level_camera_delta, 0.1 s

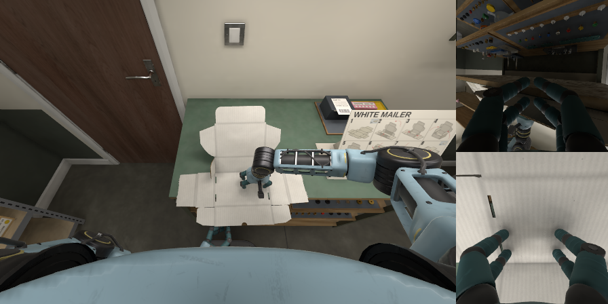R 110 669 267, 0 100 9, -100 0 -3, 69, tips 18 -43 131, 19 43 131, -19 42 131, -19 -43 131. L -14 730 91, 49 33 81, -86 4 51, 5, tips 19 10 131, 19 -11 131, -19 -11 131, -19 11 131. Base. Head 0 58. Camera 1538, 0 85 53, 100 0 0

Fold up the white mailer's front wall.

R501508501500500500501t500501500i500500500m500500500r500500500 L508476515509505500501t500500500i500499501 B500500500 E500500
